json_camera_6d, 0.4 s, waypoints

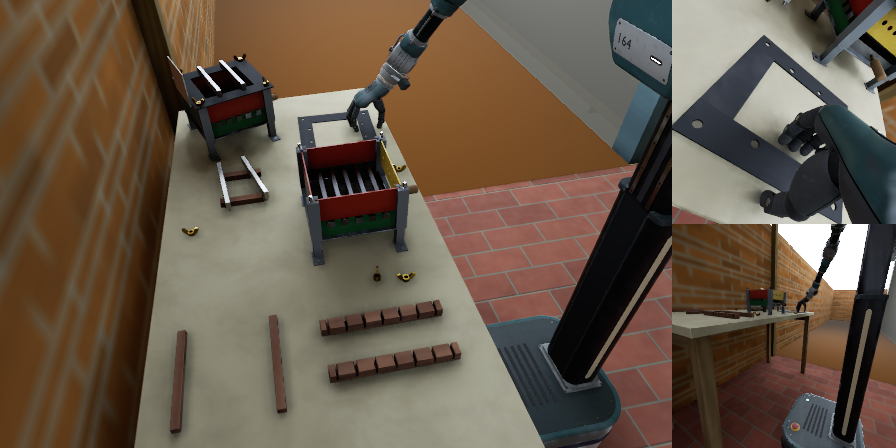R 96 -301 1461, 4 74 67, -99 12 -7, 55, tips 15 11 124, 21 81 125, 4 81 125, -13 83 122, -28 85 109. Base. Camera 1594, -4 -73 -68
{"arm": {"position": [0.096, -0.301, 1.461], "rotation": [0.128, 0.664, -0.737, -0.991, 0.119, -0.065], "gripper": 0.055, "thumb": [0.015, 0.011, 0.124], "index": [0.021, 0.081, 0.125], "middle": [0.004, 0.081, 0.125], "ring": [-0.013, 0.083, 0.122], "little": [-0.028, 0.085, 0.109]}, "base": [0.000, 0.000, 0.000]}

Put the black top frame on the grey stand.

{"arm": {"position": [0.098, -0.298, 1.463], "rotation": [0.137, 0.663, -0.736, -0.989, 0.129, -0.068], "gripper": 0.035, "thumb": [0.015, 0.016, 0.124], "index": [0.021, 0.074, 0.125], "middle": [0.004, 0.075, 0.125], "ring": [-0.013, 0.075, 0.122], "little": [-0.028, 0.076, 0.109]}, "base": [0.001, 0.000, 0.000]}
